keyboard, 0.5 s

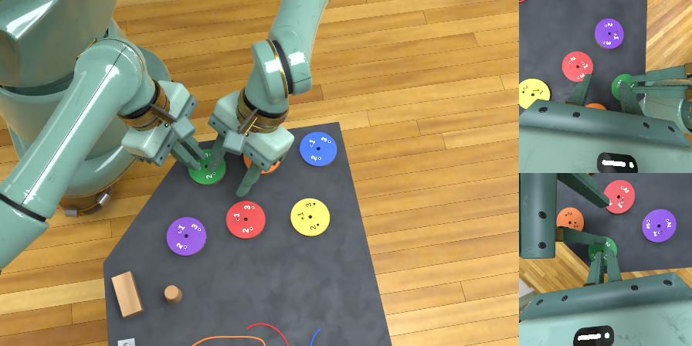R -94 805 335, 41 89 -19, -43 1 -90, 8. L -39 804 307, -34 86 -37, -74 -1 67, 50. Camera 849, 1 93 36, 100 -1 0

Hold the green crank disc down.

R> a1 f1 e1 L> a2 f1
